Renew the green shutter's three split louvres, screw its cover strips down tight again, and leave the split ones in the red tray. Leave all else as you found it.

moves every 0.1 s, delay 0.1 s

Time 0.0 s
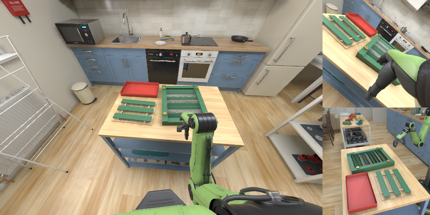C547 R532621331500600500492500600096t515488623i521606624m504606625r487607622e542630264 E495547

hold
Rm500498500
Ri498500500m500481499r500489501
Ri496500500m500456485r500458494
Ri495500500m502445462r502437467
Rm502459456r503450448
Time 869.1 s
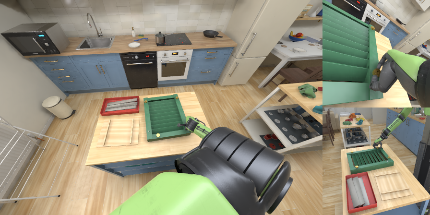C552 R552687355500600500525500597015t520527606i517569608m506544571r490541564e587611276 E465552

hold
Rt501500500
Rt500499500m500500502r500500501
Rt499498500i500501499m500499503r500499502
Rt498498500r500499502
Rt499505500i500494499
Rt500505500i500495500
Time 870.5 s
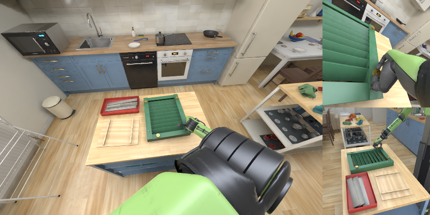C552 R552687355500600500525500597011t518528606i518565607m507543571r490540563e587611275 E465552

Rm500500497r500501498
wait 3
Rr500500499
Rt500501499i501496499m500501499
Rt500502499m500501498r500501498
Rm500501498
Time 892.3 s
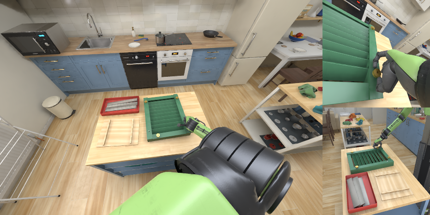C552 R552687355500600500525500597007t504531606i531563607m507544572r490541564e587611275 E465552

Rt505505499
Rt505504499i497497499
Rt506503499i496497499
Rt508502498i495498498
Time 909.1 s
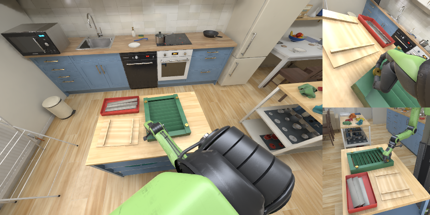C552 R478687343500600500448500585009t515531607i520564609m507545569r490542563e535632265 E465552

Rt503498499i498499499
Rt502497499i499502499
Rt501497499i500504499
Rt498498500i503503500
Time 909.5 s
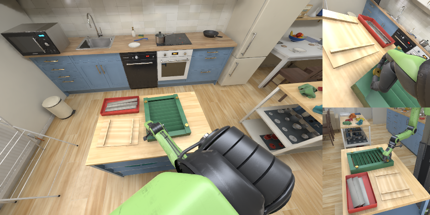C552 R478687343500600500448500585013t518528606i518566608m507545569r490542563e536632265 E465552

Rt492500500i507500500
Rt488502500i511497500
Rt488503500i510495500
Rt494504500i506495500
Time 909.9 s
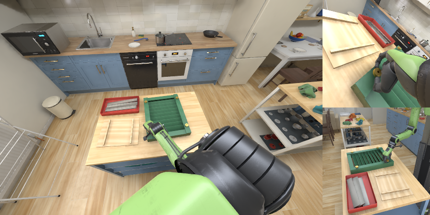C552 R478687343500600500448500585012t507529606i529565608m507545569r490542563e536632265 E465552

Rt500505500i500494500
Rt504507499i496493498
Rt505507499i496493498
Rt505504499i497495498
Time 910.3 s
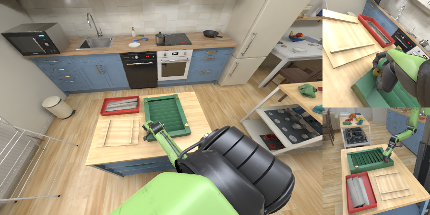C552 R478687343500600500448500585004t506533607i529559608m507545569r490542563e536632265 E465552

Rt505503499i496496499
Rt506503498i495497498
Rt507503498i495497498
Rt508502498i495497497
Rt508502497i495496497
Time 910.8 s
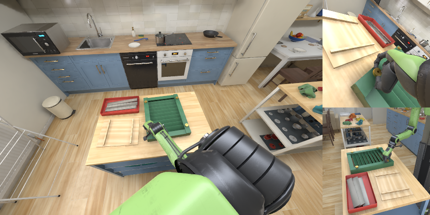C552 R478687343500600500448500585006t510532607i525562609m507545569r490542563e536632265 E465552

Rt507503497i494495497
Rt506503498
hold
Rt502498499i499500499
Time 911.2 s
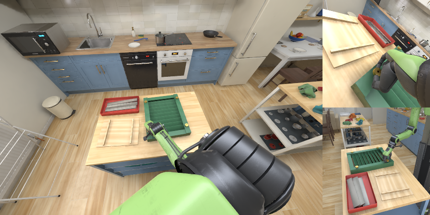C552 R478687343500600500448500585009t517530607i518564609m507545569r490542563e536632265 E465552

Rt502497499i500503500
Rt500497499i501503500
Rt495498500i505502500
Rt490501500i510499500
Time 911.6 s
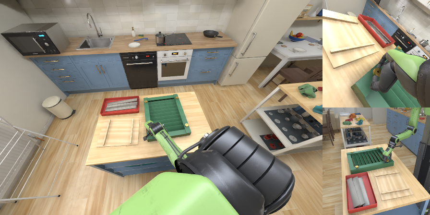C552 R478687343500600500448500585014t518527606i518567608m507545569r490542563e536632265 E465552

Rt487502500i511496500
Rt491504500i508495500
Rt497505500i502494499
Rt503507499i498493498
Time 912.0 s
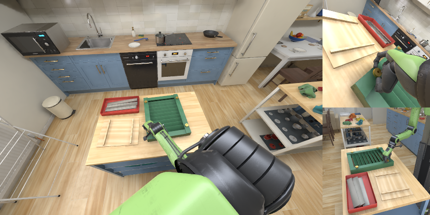C552 R478687343500600500448500585010t504530607i531563608m507545569r490542563e536632265 E465552

Rt505507499i496493498
Rt505505499i496495499
Rt505504499
Rt506503498i496497498
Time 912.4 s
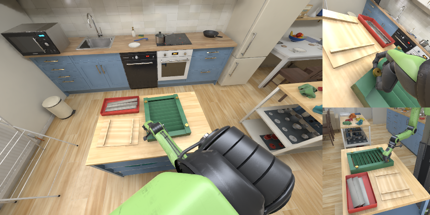C552 R478687343500600500448500585004t507533607i528560608m507545569r490542563e536632265 E465552

Rt506503498i495497497
Rt507502498i494497497
Rt507502498i494496498
Rt508502498i495495498
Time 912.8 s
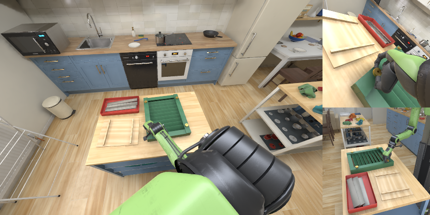C552 R478687343500600500448500585007t511532607i524563609m507545569r490542563e535632265 E465552

Rt507503498i496494498
Rt506504497
Rt503498499i499500499
Rt502497499i500503499
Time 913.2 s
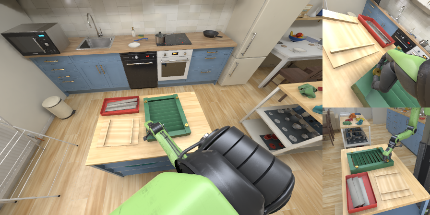C552 R478687343500600500448500585010t517530607i518564609m507545569r490542563e535632265 E465552

Rt501497499i500504499
Rt497498500i503502500
Rt492500500i508500500
Rt488502500i511496500
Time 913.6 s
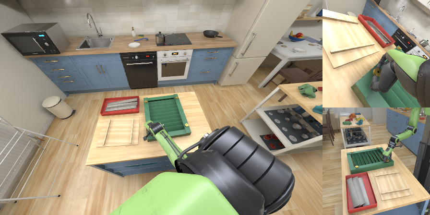C552 R478687343500600500448500585015t516527607i520568608m507545569r490542563e536632265 E465552

Rt488503500i509495500
Rt494504500i504495500
Rt500506499i499494499
Rt505508499i496493498
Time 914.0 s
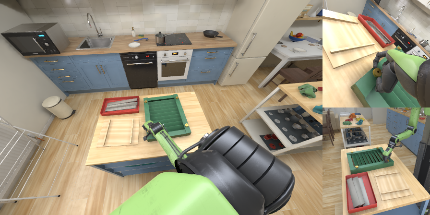C552 R478687343500600500448500585008t504530607i530562608m507545569r490542563e536632265 E465552

Rt506506499i496494498
hold
Rt505503499i496496498
Rt506503498i496496498
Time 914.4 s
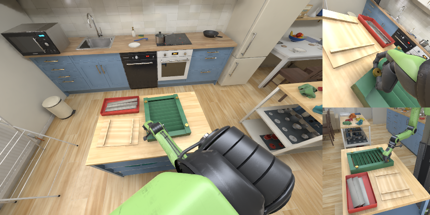C552 R478687343500600500448500585005t507533607i528560608m507545569r490542563e536632265 E465552

Rt507503498i495497498
Rt508502498i495496498
Rt508502498i494496498
Rt507503497i495495497
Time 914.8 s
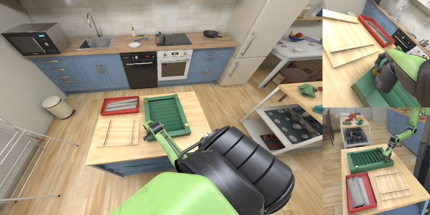C552 R478687343500600500448500585007t512532607i523563609m507545569r490542563e535632265 E465552

Rt506503497
Rt503498499i498499499
Rt502497499i499501499
Rt502497500i500503500
